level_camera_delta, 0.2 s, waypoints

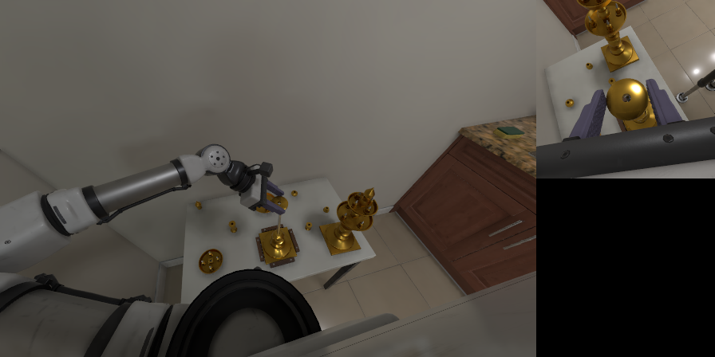R 33 428 295, 71 70 -1, -1 0 -100, 51. Base. Head -14 48. Camera 748, 0 74 67, 100 0 0

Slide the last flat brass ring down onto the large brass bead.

R505507500500500500488 B500500500
